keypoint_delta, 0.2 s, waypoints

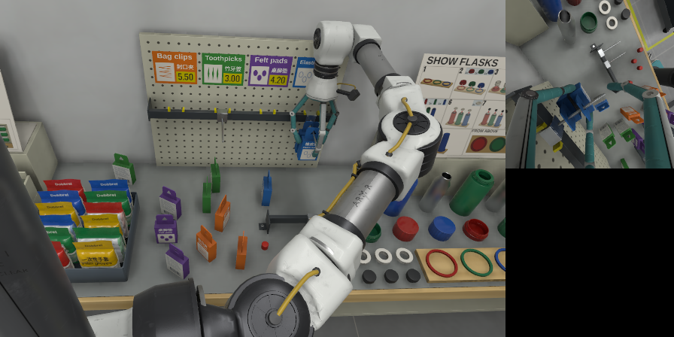R 225 702 791, 1 99 -17, -84 -8 -54, 68, tips 0 -39 200, 40 23 199, -31 17 200. Base. Camera 925, 6 72 70, 100 -9 0

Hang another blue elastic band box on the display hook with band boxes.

R500503506488498494513501510t500505499i500500500m505493499 B500500500
